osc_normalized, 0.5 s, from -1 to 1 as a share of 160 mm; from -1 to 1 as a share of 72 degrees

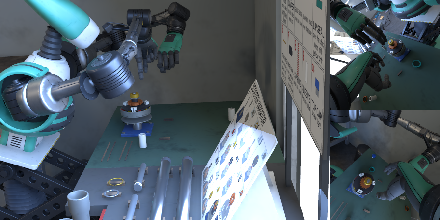R 394 105 208, 0 0 -100, -5 100 0, 69, tips 15 5 124, 23 89 126, 7 89 125, -10 40 66, -21 39 59. L 469 217 173, 1 1 -100, 34 94 1, 15, tips 17 -25 106, 17 -68 107, 6 -43 74, -10 -40 66, -22 -39 59. Base. Camera 623 -1530 626, -9 94 -32, 99 7 -7

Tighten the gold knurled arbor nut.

[0.028, 0.000, 0.038, 0.000, 0.000, 0.000, -0.46, 0.000, 0.000, 0.000, 0.000, 0.000, 0.000, 0.000, 0.000, 0.000, 0.000, 0.000, 0.000, 0.000, 0.000, 0.000, 0.000, 0.000, 0.000, 0.000, 0.000, 0.000, 0.68, 0.000, 0.000, 0.000, 0.000, 0.000, 0.000, 0.000, 0.000, 0.000, 0.000, 0.000, 0.000, 0.000, 0.000, 0.000, 0.000, 0.000, 0.000]
